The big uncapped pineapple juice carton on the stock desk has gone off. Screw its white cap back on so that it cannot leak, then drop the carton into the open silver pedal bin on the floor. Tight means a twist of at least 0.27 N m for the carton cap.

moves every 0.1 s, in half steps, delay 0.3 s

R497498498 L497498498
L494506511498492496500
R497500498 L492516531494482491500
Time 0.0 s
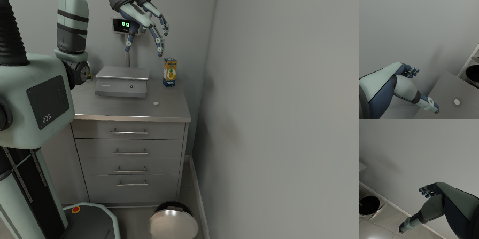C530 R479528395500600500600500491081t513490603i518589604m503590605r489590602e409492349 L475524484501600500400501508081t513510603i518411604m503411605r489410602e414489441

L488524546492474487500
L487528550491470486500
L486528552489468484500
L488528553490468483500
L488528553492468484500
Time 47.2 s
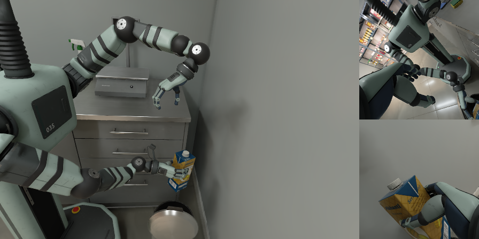C530 R517662415573526563565499424066t513497604i517576606m503576605r489576602e439622351 L497575405500600500592500540059t513497604i517425605m503425605r489424602e454520444

R498534499e501540498 L497538498e504544498
R498534499e501540498 L495538496e504544498
R497538498e500540500 L497538498e504546498
R497536498e501540498 L497536498e504546498
R497536498e501540498 L497538498e504544498
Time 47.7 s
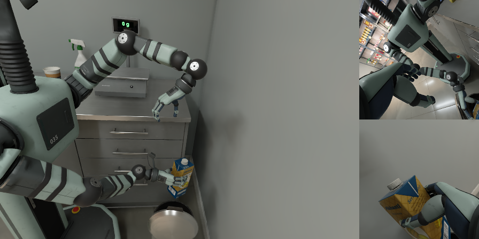C530 R517674415573526563565499424066t513497604i517576606m503576605r489576602e438633352 L497587405500600500592500540059t513497604i517425605m503425605r489424602e454532444

R498536499e501540498 L496540499e504544498
R498538499e499542502 L496542499e504546498
R498536499t502535498r501494500e500542500 L497540498e504546498
R497536498e501540498 L497538498e505546496
R497536498e504540498 L497536498e504544498
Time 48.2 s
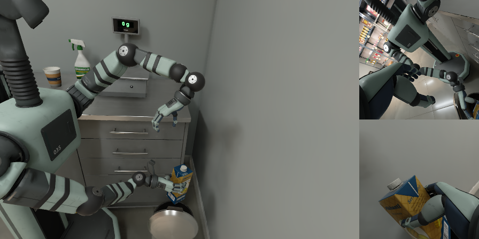C530 R517686415573526563565499424066t513497604i517576606m503576605r489576602e438644352 L497598405500600500592500540059t513497604i517425605m503425605r489424602e454543444

R498538499e500540500 L497540498e504544498
R498538499e499540502 L497540498e504544498
R497536498e500540500 L497540500e504544498
R497534498e501540498 L497538500e504544498
R498534499e501540498 L497536498e504544498
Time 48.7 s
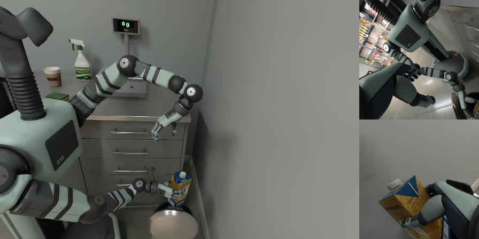C530 R517696415573526563565499424066t512497604i517576606m503576605r489577602e438655352 L497608405500600500592500540059t513497604i517425605m503425605r489424602e454554444

R498534499e503540500 L497536498e504544498
R498538499e500540500 L497540498e504544498
R498538499e500540500 L497538498e504544498
R497534500e501540498 L497536498e504544498
R497534498e501540498 L497538498e504546498
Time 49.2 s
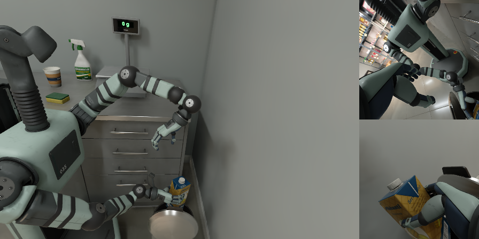C530 R517707415573526563565499424066t512497604i517576606m503576605r489577602e438666352 L497620405500600500592500540059t513497604i517425605m503425605r489424602e454565444

R497538498e500540500 L497540500e504544498
R498538499e499540502 L497540500e504544498
R498536499e500540500 L497540498e504544498
R498534499e501540498 L497538498e504544498
R498538499e501540498 L497538498e504546498
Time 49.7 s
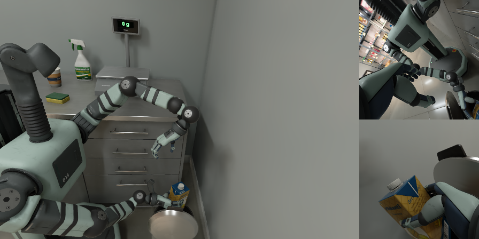C530 R517719415573526563565499424066t512497604i517576606m503576605r489577602e438677352 L497631405500600500592500540059t513497604i517425605m503425605r489424602e454576444

R498536499e501540498 L498538499e504546498
R498534499e501540498 L498536499e504544498
R498536499e500540500 L497538498e502544497
R498536499e500540500 L497538498e502544497
R498534499e501540498 L496538499e503544500
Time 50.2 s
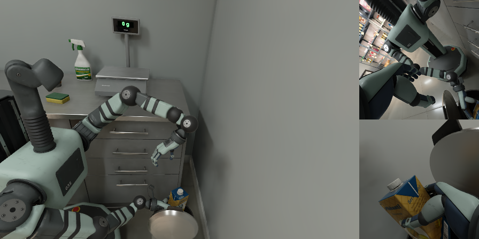C530 R517729415573526563565499424066t512497604i517576606m503576605r489577602e438688352 L497642405500600500592500540059t513497604i517425605m503425605r489424602e454587444

R498530499e504538495 L497532500e503544500
R498524499e508536493 L498526499e501542498
R498516499e506526495 L497520498e502530497
R498508499e501514498 L497512498e502518497
Le504508498
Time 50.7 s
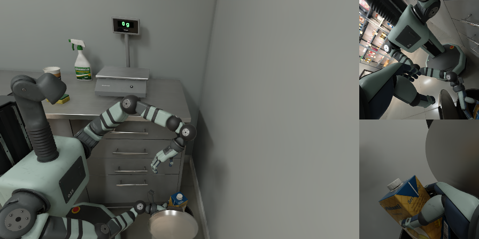C530 R517739415573526563565499424066t512497604i517576606m503576605r489577602e438699352 L497652405500600500592500540059t513497604i517425605m503425605r489424602e454598444

hold
R498498499
hold
hold
Rt503528499i500483499m500492499r500495500
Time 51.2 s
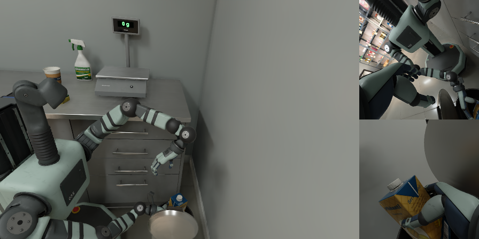C530 R517741415573526563565499424066t512497604i517576606m503576605r489577602e439703351 L497654405500600500592500540059t513497604i517425605m503425605r489424602e454602444

Rt501511501i500493500m500497500r500498500
Rt500499500i500501500m500501500r500501500
hold
Ri500501500m500501500r500501500
Rt502501501i500501500m500501500r500501500
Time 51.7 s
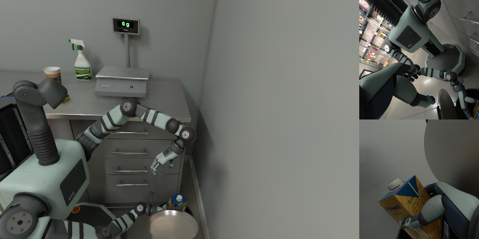C530 R517742415573526563565499424068t512496604i517576605m503577606r489577602e439703351 L497654405500600500592500540059t513497604i517425605m503425605r489424602e454602444

Rt502499501i500502500m500503500r500503500
Rt502495499i501507500m500508500r500508500
Ri501508500m501511500r501508500
Ri501508499r501507500
Rr500505500
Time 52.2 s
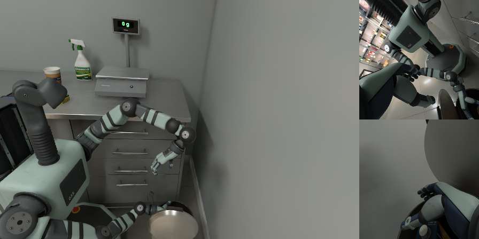C530 R517741415573526563565499424074t512494604i517579605m503580606r489580602e439703351 L497654405500600500592500540059t513497604i517425605m503425605r489424602e454602444

hold
hold
hold
hold
hold
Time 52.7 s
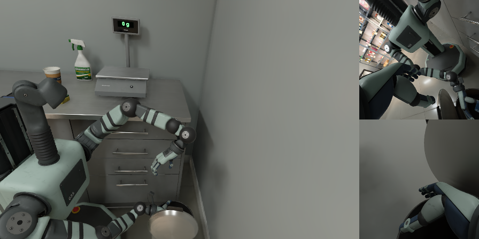C530 R517741415573526563565499424081t512490603i518589604m504590606r489590602e439703351 L497654405500600500592500540059t513497604i517425605m503425605r489424602e454602444

hold
hold
hold
hold
hold
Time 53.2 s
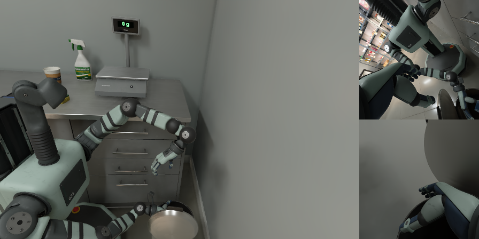C530 R517741415573526563565499424081t512489603i518589604m504590606r489590602e439703351 L497654405500600500592500540059t513497604i517425605m503425605r489424602e454602444

hold
R498494499
R498472499
R498446499
R498422499
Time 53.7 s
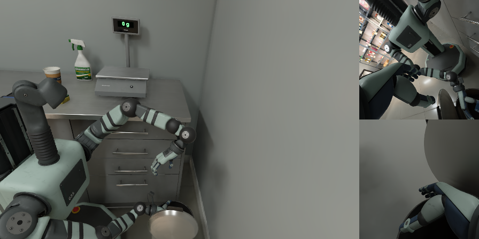C530 R517741415573526563565499424081t512489603i518589604m504590606r489590602e439703351 L497654405500600500592500540059t513497604i517425605m503425605r489424602e454602444

R497406500
R497402498
R497408498e532462484
R497424500e523470490
R497442500e516476495
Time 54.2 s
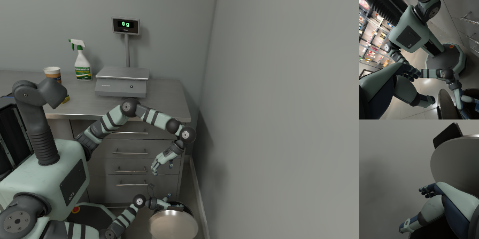C530 R517724415573526563565500424081t512489603i518589604m504590606r489590602e447697345 L497654405500600500592500540059t513497604i517425605m503425605r489424602e454602444

R498468499
R500488497
hold
hold
hold
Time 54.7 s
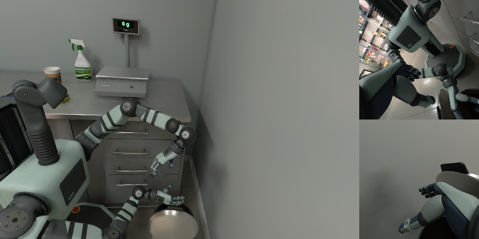C530 R517709414573527563565500424081t512489603i518589604m504590606r489590602e453689342 L497654405500600500592500540059t513497604i517425605m503425605r489424602e454602444

R497498500
hold
R497500500
hold
R498500499
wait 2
R498498499
hold
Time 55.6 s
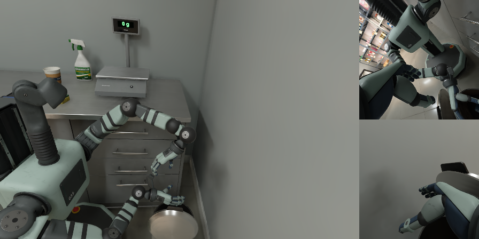C530 R517709415573526563565500424081t512489603i518589604m504590606r489590602e453689342 L497654405500600500592500540059t513497604i517425605m503425605r489424602e454602444

hold
hold
hold
hold
hold
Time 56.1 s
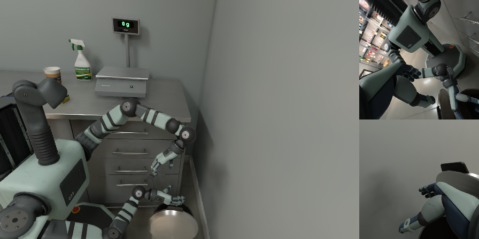C530 R517709415573526563565500424081t512489603i518589604m504590606r489590602e453689342 L497654405500600500592500540059t513497604i517425605m503425605r489424602e454602444

hold
hold
hold
hold
hold
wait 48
done
